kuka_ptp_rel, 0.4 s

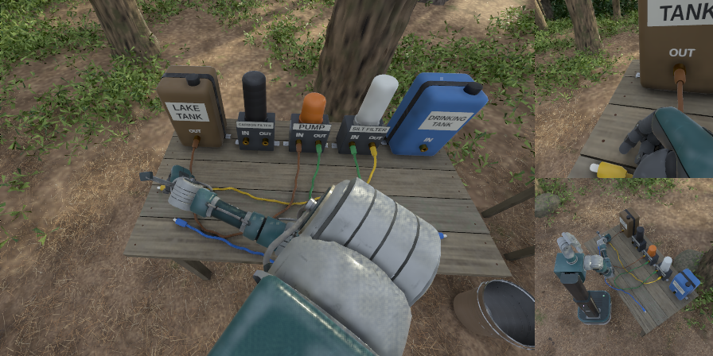R joints 8 12 -14 97 -17 -57 93, 609 -168 833, 55 35 -76, 54 -84 1, 19, tips 15 23 124, 15 71 126, 7 44 74, -10 40 66, -22 39 59. Torso joints 751. Base. Head -53 56. Camera 96 -60 1461, 34 -45 -83, -80 -60 0

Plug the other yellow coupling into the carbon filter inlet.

PTP_REL {A1 0.14, A2 0.70, A3 -1.28, A4 -2.42, A5 -0.76, A6 1.97, A7 2.40}
GRIP(19.8)
